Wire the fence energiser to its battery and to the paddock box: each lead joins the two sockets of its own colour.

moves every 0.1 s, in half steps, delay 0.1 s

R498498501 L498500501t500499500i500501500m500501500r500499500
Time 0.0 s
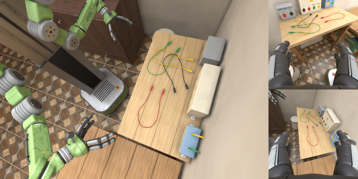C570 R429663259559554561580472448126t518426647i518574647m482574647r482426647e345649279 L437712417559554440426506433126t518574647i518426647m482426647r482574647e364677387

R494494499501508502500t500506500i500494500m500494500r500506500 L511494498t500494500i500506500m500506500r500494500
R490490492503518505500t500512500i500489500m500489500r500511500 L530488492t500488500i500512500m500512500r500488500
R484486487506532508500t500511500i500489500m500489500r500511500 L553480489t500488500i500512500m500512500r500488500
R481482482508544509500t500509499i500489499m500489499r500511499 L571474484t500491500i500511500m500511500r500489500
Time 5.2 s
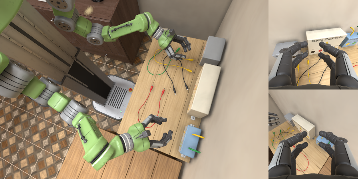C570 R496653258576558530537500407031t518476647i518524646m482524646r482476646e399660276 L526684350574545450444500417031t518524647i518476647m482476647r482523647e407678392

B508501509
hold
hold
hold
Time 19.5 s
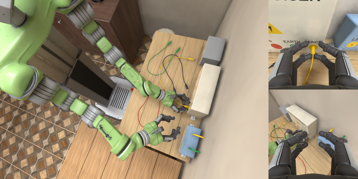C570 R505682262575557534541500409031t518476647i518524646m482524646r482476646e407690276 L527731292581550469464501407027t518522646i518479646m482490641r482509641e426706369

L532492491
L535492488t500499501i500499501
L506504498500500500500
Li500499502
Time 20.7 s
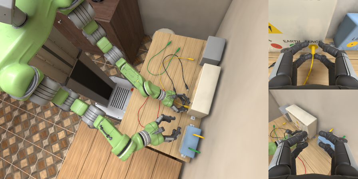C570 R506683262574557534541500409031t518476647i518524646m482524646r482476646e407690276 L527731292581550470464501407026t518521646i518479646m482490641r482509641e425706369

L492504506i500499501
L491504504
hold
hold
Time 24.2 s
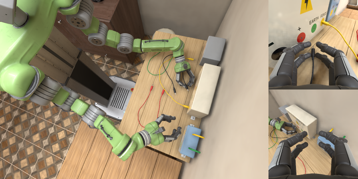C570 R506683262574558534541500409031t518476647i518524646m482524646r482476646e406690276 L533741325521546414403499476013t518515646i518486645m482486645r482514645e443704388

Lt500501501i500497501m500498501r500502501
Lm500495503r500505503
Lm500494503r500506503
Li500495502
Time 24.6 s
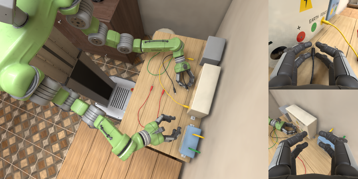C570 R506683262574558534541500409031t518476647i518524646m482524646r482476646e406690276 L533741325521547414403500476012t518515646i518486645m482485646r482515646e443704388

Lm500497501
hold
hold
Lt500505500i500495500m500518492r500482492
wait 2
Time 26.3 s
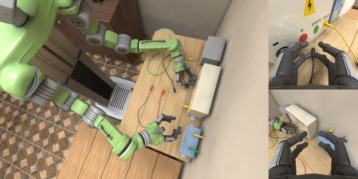C570 R507683262574558534541500409031t518476647i518524646m482524646r482476646e406690276 L534738326531547417406500465027t518521647i518479646m482488645r482512645e437706388

L498466516500450500500
L500470522499448498500
L499476527499446498500
L499486532499446498500
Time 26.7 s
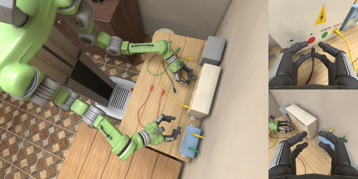C570 R506683262574557534541500409031t518476647i518524646m482524646r482476646e406690276 L534732329554547431421500438027t518521647i518479646m482488645r482512645e423708388

L499494532499450498500
L504500528499456498500
L507504522499464498500
L513506513500476500500
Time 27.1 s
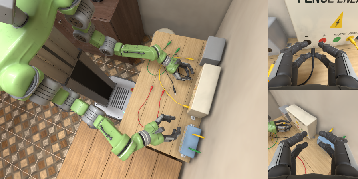C570 R506683262574557534541500409031t518476647i518524646m482524646r482476646e406690276 L536730337578546457452499412027t518521647i518479646m482488645r482512645e414708389

L515508504502486499500
L511504502502492499500
hold
hold
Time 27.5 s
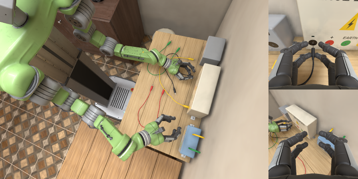C570 R506683262574558534541500409031t518476647i518524646m482524646r482476646e406690276 L539731339583546468464500407027t518521647i518479646m482488645r482512645e415708388

hold
hold
hold
hold
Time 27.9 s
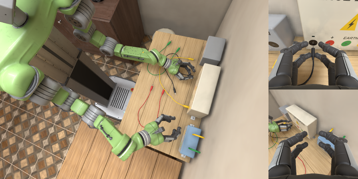C570 R506683262574557534541500409031t518476647i518524646m482524646r482476646e406690276 L539731339583546468464500407027t518521647i518479646m482488645r482512645e415708388

L503498501
L506498498
L506498498
L506498498
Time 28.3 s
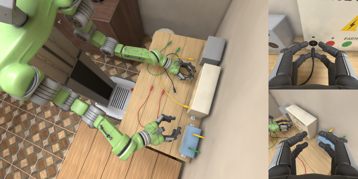C570 R506683262574558534541500409031t518476647i518524646m482524646r482476646e406690276 L540731338583546468464500407027t518521647i518479646m482488645r482512645e416708388

L508498497
L508500497
L508500497
L509498499
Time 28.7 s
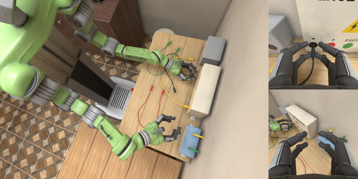C570 R506683262574558534541500409031t518476647i518524646m482524646r482476646e406690276 L542731338583546468464500407027t518521647i518479646m482488645r482512645e418707387

L509496499
L508498497
L508498497
L508498497
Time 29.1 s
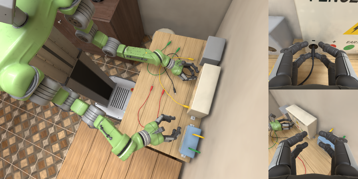C570 R506683262574557534541500409031t518476647i518524646m482524646r482476646e406690276 L544731337583546468464500407027t518521647i518479646m482488645r482512645e420707386

L506498498
hold
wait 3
L500496500m500507498r500493498
L498496501m500501500r500499500
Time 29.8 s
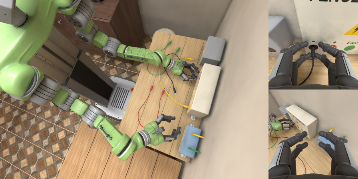C570 R506683262574557534541500409031t518476647i518524646m482524646r482476646e407690276 L544731337583546468464500407027t518521647i518479646m482488645r482512645e421707386

L496498501t500501500i500499500m500499500r500501500
L494500502t500502500i500498500m500498500r500502500
L489502505499500503500t500503500i500497500r500502500
L487502506502500506500t500504500i500496500m500498500r500503500
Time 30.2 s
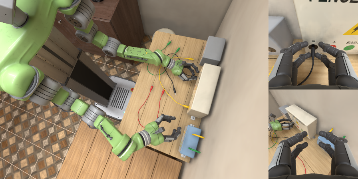C570 R506683262574558534541500409031t518476647i518524646m482524646r482476646e406690276 L544731337583546468464500407027t518522647i518478646m482487646r482513645e420707386

L489500505t500501500i500498500
L494500502i500501500m500493500r500507500
Li500501500m500492501r500507501
Lr500507501
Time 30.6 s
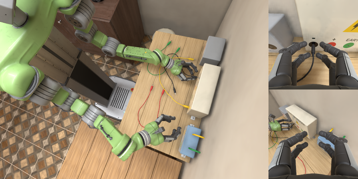C570 R506683262574557534541500409031t518476647i518524646m482524646r482476646e406690276 L542732338582548468464500407033t518524647i518475647m482484646r482517645e419707386

hold
Lm500498500
hold
Lm500499500
Lt500497500i500503500m500508500r500491500
Lm500518493r500482493
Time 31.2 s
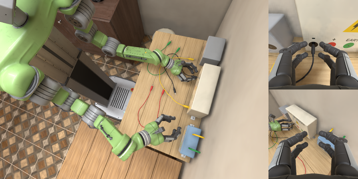C570 R506683262574557534541500409031t518476647i518524646m482524646r482476646e406690276 L542732338582548468464500407032t518524647i518476646m482477646r482523646e419707386

Lm500518493r500482493
Lm500518492r500482492
Lm500517491r500483491
hold
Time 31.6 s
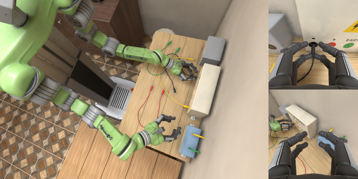C570 R506683262574558534541500409031t518476647i518524646m482524646r482476646e406690276 L542732338582548468464500407026t518521647i518479646m482491642r482509642e419707386

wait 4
L500498500
L504496499
L509494499
L512494497
L516494494
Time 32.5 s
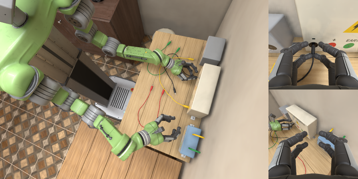C570 R506682262574557534541500409031t518476647i518524646m482524646r482476646e406690276 L542732338581549468464500407026t518521647i518479646m482491642r482509642e420707386

L517494493
L517494493
L516494494
L517492496
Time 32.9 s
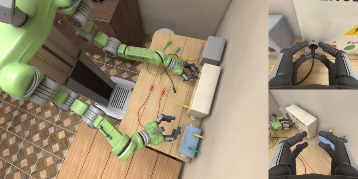C570 R506683262574557534541500409031t518476647i518524646m482524646r482476646e407690276 L544731337581549468464500407026t518521647i518479646m482491641r482510642e422706385

L520492494
L523490492
L528490491
L531488489
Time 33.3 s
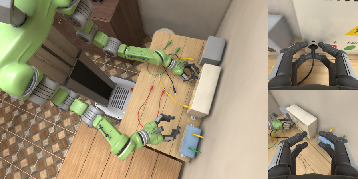C570 R505682263575557534541500409031t518476647i518524646m482524646r482476646e407690276 L544731337581550469464500407026t518521647i518479646m482491641r482510641e423706385

L535488488i500499501
L506504498500500500500t501500500i500499502
hold
Li500499502
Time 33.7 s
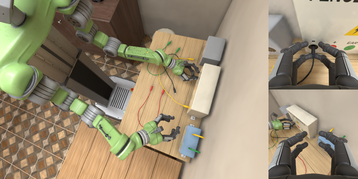C570 R505682263575557534541500409031t518476647i518524646m482524646r482476646e407690276 L544731337581550469464500407027t518521646i518479647m482491641r482510641e423706385

hold
hold
Lt499500500i500500499
L508502497i500499499
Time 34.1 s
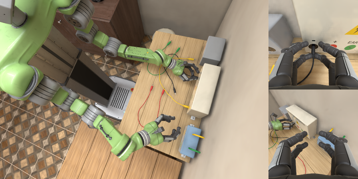C570 R506682262575557534541500409031t518476647i518524646m482524646r482476646e407690276 L544732337581550469464500407026t519521646i518479647m482491641r482510642e423706385

L503502498i500499498
L498502501i500499499
L495502503
L491502504i500500501
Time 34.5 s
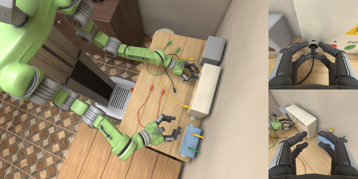C570 R506683262574558534541500409031t518476647i518524646m482524646r482476646e407690276 L544732337580550469464500407027t518521646i518478645m482491641r482510642e422706385

L491502504
hold
hold
hold
hold
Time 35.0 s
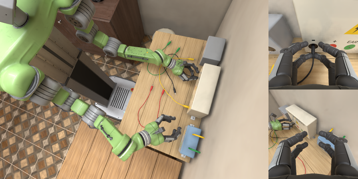C570 R506683262574558534541500409031t518476647i518524646m482524646r482476646e406690276 L544732337581550468464500407027t518521646i518478646m482491642r482509642e421706385

R497486502 Lt500503500i500498500m500483505r500518505
R497472502 L492500506m500480506r500521506
R498462501 L482484512m500477506r500523506
R498460501 L478464522m500491502r500509502
